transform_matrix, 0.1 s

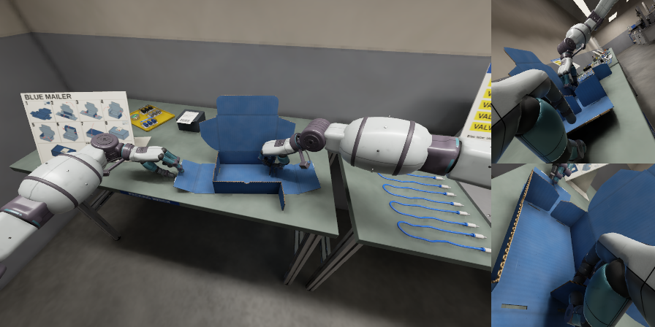R 749 -107 36, 21 0 -98, 41 91 9, 0, tips 23 45 132, 28 63 133, 9 57 76. L 710 282 41, 3 -57 -82, -3 82 -57, 17, tips 22 -31 153, 23 -84 155, 9 -54 93. Base. Camera 198 1 585, 72 0 -70, 0 -100 0
right matrix: -0.887 0.411 0.211 0.749 0.420 0.907 -0.001 -0.107 -0.192 0.087 -0.978 0.036; gripper: 0.000; thumb: 0.023 0.045 0.132; index: 0.028 0.063 0.133; middle: 0.009 0.057 0.076
left matrix: -0.999 -0.028 0.030 0.710 -0.040 0.819 -0.573 0.282 -0.009 -0.574 -0.819 0.041; gripper: 0.017; thumb: 0.022 -0.031 0.153; index: 0.023 -0.084 0.155; middle: 0.009 -0.054 0.093
base: 0.000 0.000 0.000

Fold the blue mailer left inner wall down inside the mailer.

right matrix: -0.891 0.409 0.198 0.750 0.418 0.909 0.002 -0.109 -0.179 0.085 -0.980 0.013; gripper: 0.001; thumb: 0.026 0.064 0.123; index: 0.032 0.048 0.125; middle: 0.009 0.055 0.078
left matrix: -0.999 -0.035 0.022 0.715 -0.042 0.820 -0.570 0.268 0.002 -0.571 -0.821 0.032; middle: 0.009 -0.055 0.093
